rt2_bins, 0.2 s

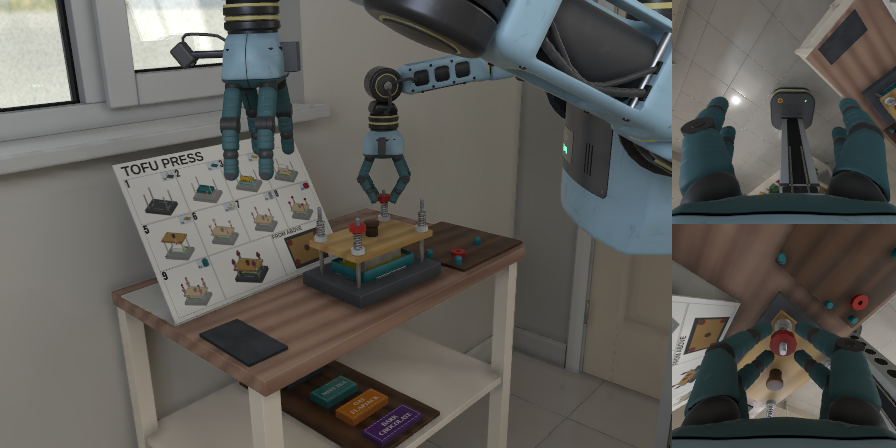R 374 -466 149, 0 0 -100, -100 5 0, 22, tips 18 -19 131, 19 19 131, -19 19 131, -19 -19 131. L 495 86 347, 0 0 -100, 0 -100 0, 112, tips 19 66 131, 19 -66 131, -19 -66 131, -19 66 131. Base. Camera 335 778 489, 11 -95 -31, -99 -10 -3

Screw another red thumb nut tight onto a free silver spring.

0 127 125 144 127 128 131 204 128 128 128 128 128 128 128 128 128 128 128 128 128 128 128 128 128 128 0 128 128 128 128 128 128 128 128 128 128 128 128 128 128 128
